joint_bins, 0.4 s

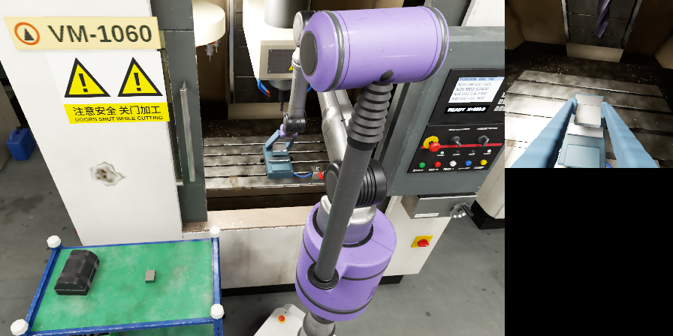R joints 39 56 122 6 -37 0, 652 -540 975, 45 -45 -77, -70 -71 0, 79. Torso joints 421. Camera -199 799 2137, 46 -61 -65, -78 -63 3

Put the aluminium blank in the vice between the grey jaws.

129 128 127 127 129 128 74 128
